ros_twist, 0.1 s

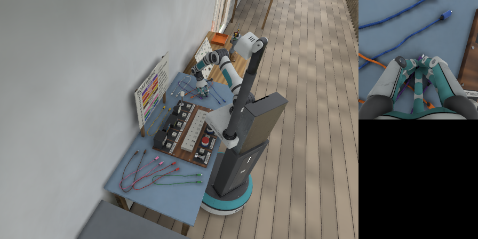R 549 -81 820, -47 -19 -86, -11 98 -15, 7, tips 0 -12 145, 12 -4 145, 6 8 145, -7 11 146, -13 -6 146. Base. Camera -613 922 2196, 55 -35 -76, -50 -87 4

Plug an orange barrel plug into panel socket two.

twist: {linear: {x: 0.001, y: 0.000, z: 0.019}, angular: {x: 0.00, y: 0.00, z: 0.00}}
gripper: {position: 0.000}
thumb: {thumb_x: 0.000, thumb_y: 0.000, thumb_z: 0.000}
index: {index_x: 0.000, index_y: 0.000, index_z: 0.000}
middle: {middle_x: 0.000, middle_y: 0.000, middle_z: 0.000}
ring: {ring_x: 0.000, ring_y: 0.000, ring_z: 0.000}
little: {little_x: 0.000, little_y: 0.000, little_z: 0.000}
cmd_vel: {linear: {x: 0.000, y: 0.000}, angular: {z: 0.00}}
